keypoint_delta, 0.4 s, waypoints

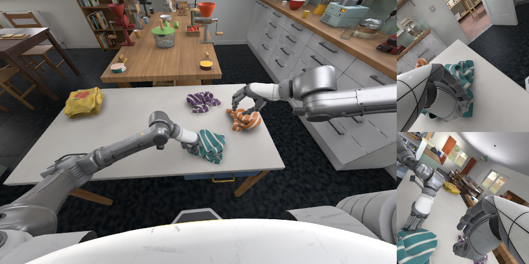R 168 369 388, -31 94 15, -85 -34 41, 26, tips 15 30 134, 25 72 136, 6 72 135, -11 73 131. L -32 591 327, 7 100 1, -100 7 0, 0, tips 19 -50 131, 24 -60 134, 6 -61 133, -11 -59 131. Base. Camera 1412, 0 80 60, 100 0 0

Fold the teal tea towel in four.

R500500500496498501504501497t500500500i500499500m500499500r500501500 L497476500499500498499500500t499503503i501503502m500502502r500506500 B500500500
